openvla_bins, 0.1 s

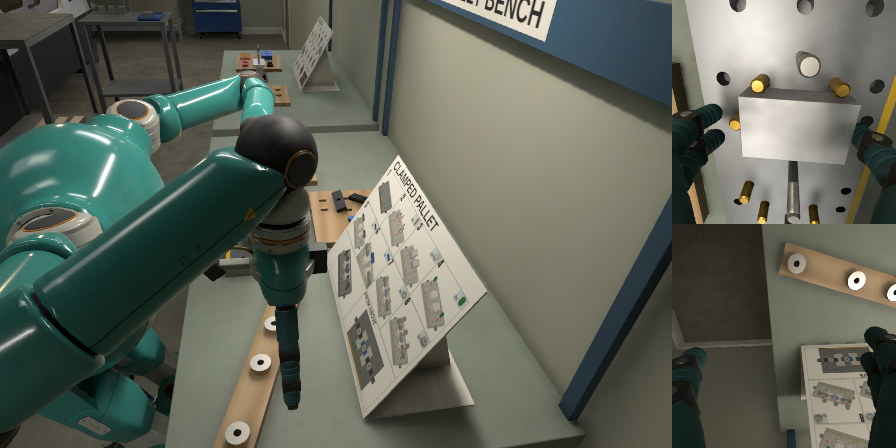R -59 134 515, -3 83 56, -17 -56 81, 126, tips 0 -75 146, 12 74 147, -12 74 147. L -166 -3 1068, 1 81 59, -99 10 -12, 103, tips 0 62 145, 12 -58 146, -12 -58 146. Base. Camera 663, 3 -83 -56

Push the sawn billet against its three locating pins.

128 128 128 128 128 128 255 128 128 128 128 128 128 128 128 128 128 128 128 128 128 128 179 128 127 128 128 128 128 128 128 128 128 128 128
